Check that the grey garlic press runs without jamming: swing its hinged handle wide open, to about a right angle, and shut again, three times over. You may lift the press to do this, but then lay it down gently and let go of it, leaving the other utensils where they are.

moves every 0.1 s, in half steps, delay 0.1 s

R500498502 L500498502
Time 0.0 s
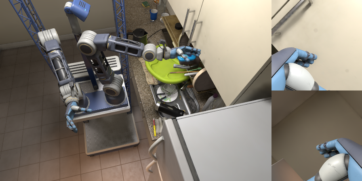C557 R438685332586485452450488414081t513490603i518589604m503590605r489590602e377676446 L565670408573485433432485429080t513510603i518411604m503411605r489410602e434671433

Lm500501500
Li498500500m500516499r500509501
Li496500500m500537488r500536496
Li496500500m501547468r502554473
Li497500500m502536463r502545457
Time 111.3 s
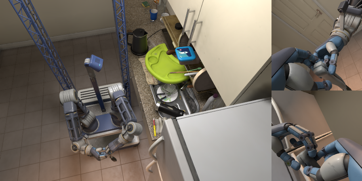C557 R454791326597506525525467409004t515527604i515550605m506538553r491536547e383766409 L458786328475596486580529553034t513482604i520433605m505437604r492465550e461767418

Li500503500m501492501
Lm501497501r500501504
Lm500500501
Li500501500m500502501
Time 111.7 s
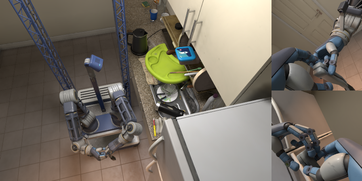C557 R454791326597506525525467409004t516528604i515550605m506538553r491536547e383766408 L457786328475596486580529553040t513485604i520436605m506429605r492466555e461767418

Lm500503501
L500494502m500504501
L504478506m500504500
L509462509500500502500m500504500
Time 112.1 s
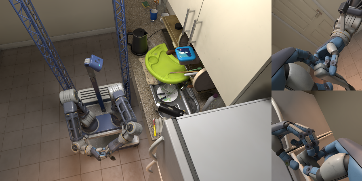C557 R454791326597506525525467409004t516528604i515550605m506538553r491536547e383766408 L458785328475596486580529553038t513485604i520436605m506433606r492466556e461767418

L517458511503496508500
L523464512509492517500
L523480512512490525500
L523498510512488529500
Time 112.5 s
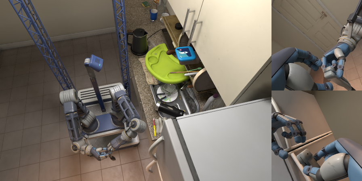C557 R454791326597506525525467409004t516528604i515550605m506538553r491536547e383766408 L461777330467594489575533557036t513485604i520436605m506436606r492466556e463767417

L521506509514486531500
L521506509516486531500
R502498502502500500500 L519506509514486531500
R502500504 L519506509514486531500
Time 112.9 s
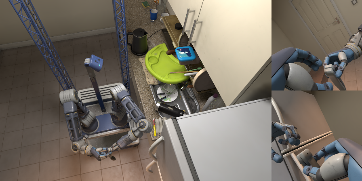C557 R454791326597506525525467409004t516528604i515550605m506538553r491536547e383766408 L466778332447584494559542569036t513485604i520436605m506436606r492466556e465767417

R504500504504500498500 L521506511514486531500
R504498504 L521508509514486531500
R504498504504498500500 L519508509514486529500
R504500506506498500500 L517508509516486529500
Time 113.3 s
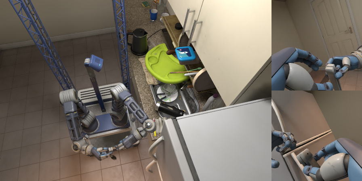C557 R455791326597505525525470408004t516528604i515550605m506538553r491536547e383766409 L470780333429570495540546579036t513485604i520436605m506436606r492466556e466767418

R506500506506500498500 L512508507516486531500
R506500504506500498500 L508512505514486531500
R506500504506500498500 L506514502514486531500
R506500506506500498500 L504514502514486531500
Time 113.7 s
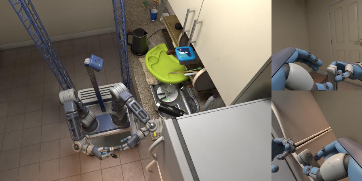C557 R456792327597503526526474407004t516528604i515550605m506538553r491536547e383766409 L472782334415552494520544588036t513485604i520436605m506436606r492466556e465767419

R506500506506500500500 L502512502514486529500
R506500506506500500500 L502514504514486529500
R504498506504498498500 L502514504514486531500
R504498504504498498500 L502514502514486531500
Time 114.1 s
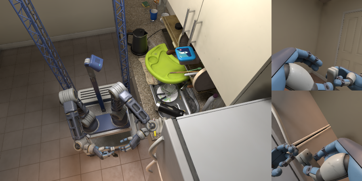C557 R458792328597501526526479406004t516528604i515550605m506538553r491536547e382766409 L472785334406531488501537593036t513485604i520436605m506436606r492466556e463767420

R506500504506500500500 L502514502514486529500
R506500506506500500500 L502514504514486529500
R504500506 L502514504514488531500
R504500504504500498500 L502512502514488529500
